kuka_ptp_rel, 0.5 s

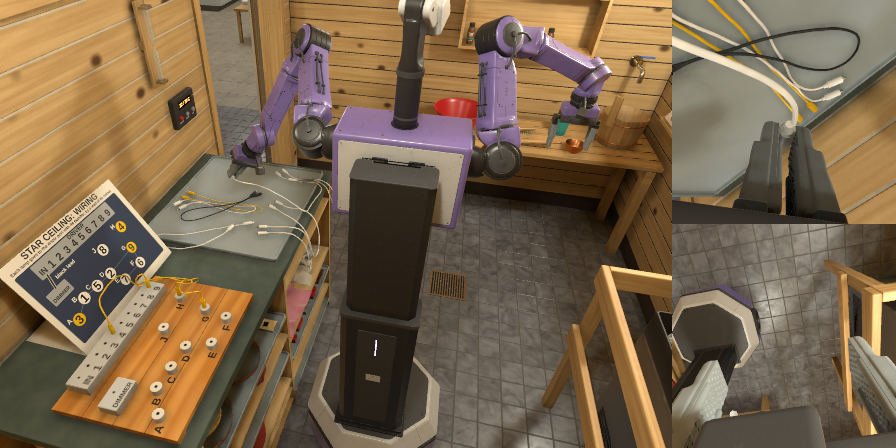R joints 156 -15 -54 116 52 -77 -43, 348 -473 360, 0 0 -100, 0 -100 0, 94. L joints 133 7 -46 133 5 19 -11, 248 595 156, 0 62 -79, -60 63 49, 10. Torso joints 835. Base. Camera -1022 -72 1023, 77 18 -62, 23 -97 1

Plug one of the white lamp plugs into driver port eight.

R: PTP_REL {A1 -0.02, A2 0.05, A3 -0.02, A4 -0.03, A5 -0.01, A6 0.01, A7 -0.03}
L: PTP_REL {A1 -9.12, A2 11.81, A3 -13.93, A4 0.16, A5 -24.86, A6 15.22, A7 -19.04}
L: GRIP(0.2)
